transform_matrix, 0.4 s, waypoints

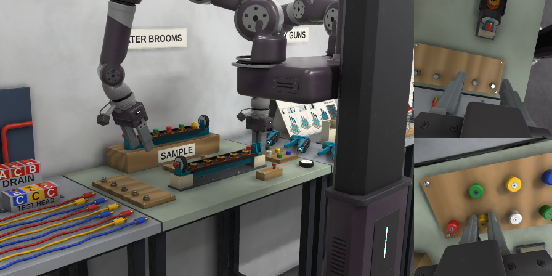R 468 -289 830, 1 0 -100, -100 0 -1, 17. L 385 309 959, -4 -38 -93, -100 -2 5, 60. Base. Camera -739 1107 1298, 71 -66 -23, -68 -73 0
right matrix: 0.004 -1.000 0.008 0.468 -1.000 -0.004 -0.005 -0.289 0.005 -0.008 -1.000 0.830; gripper: 0.017
left matrix: 0.033 -0.999 -0.041 0.385 -0.926 -0.015 -0.377 0.309 0.376 0.051 -0.925 0.959; gripper: 0.060
base: 0.000 0.000 0.000

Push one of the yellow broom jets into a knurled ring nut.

right matrix: 0.004 -1.000 0.009 0.461 -1.000 -0.004 -0.005 -0.277 0.005 -0.009 -1.000 0.876; gripper: 0.000
left matrix: 0.034 -0.999 -0.042 0.385 -0.926 -0.016 -0.377 0.309 0.376 0.052 -0.925 0.959
